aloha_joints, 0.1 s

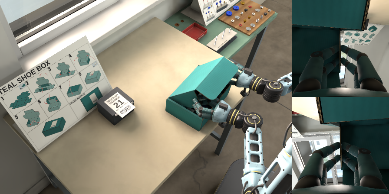R joints -2 33 -60 122 -69 -71 -1, 427 -110 933, 99 -9 -11, 10 99 5, 0, tips 18 -6 130, 19 8 130, -19 8 130, -19 -5 130. L joints 0 36 -61 122 -67 -68 1, 435 111 930, 99 4 -11, -5 100 -5, 0, tips 18 6 131, 19 -8 130, -19 -7 131, -19 6 130. Torso joints 732. Base. Camera 206 807 1866, 34 -51 -79, -82 -57 1
[-0.003, 0.622, -1.063, 2.131, -1.163, -1.192, 0.009, 0.00, 0.018, 0.006, 0.131, 0.019, -0.008, 0.130, -0.019, -0.007, 0.131, -0.019, 0.006, 0.130, -0.042, 0.569, -1.052, 2.127, -1.208, -1.234, -0.017, 0.00, 0.018, -0.006, 0.130, 0.019, 0.008, 0.130, -0.019, 0.008, 0.130, -0.019, -0.005, 0.130, 0.732, 0.000, 0.000, 0.000]

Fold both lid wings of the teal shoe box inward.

[-0.015, 0.604, -1.108, 1.999, -1.385, -1.197, 0.209, 0.00, 0.018, -0.009, 0.123, 0.019, 0.012, 0.120, -0.019, 0.017, 0.117, -0.019, -0.012, 0.120, -0.046, 0.563, -1.101, 1.991, -1.412, -1.234, 0.178, 0.00, 0.019, 0.008, 0.122, 0.019, -0.010, 0.120, -0.019, -0.013, 0.118, -0.019, 0.010, 0.121, 0.732, 0.000, 0.000, 0.000]
